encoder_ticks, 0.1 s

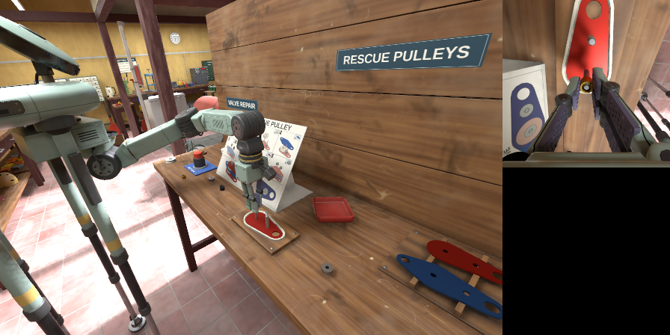R joints 39 109 91 70 72 95 -8, 383 -588 75, 1 0 -100, -98 20 -1, 16. Torso joints 605. Base. Camera -69 -945 467, 71 56 -42, 59 -80 -8
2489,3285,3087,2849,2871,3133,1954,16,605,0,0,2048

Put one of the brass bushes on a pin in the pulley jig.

2485,3272,3095,2863,2880,3117,1948,12,605,0,0,2048
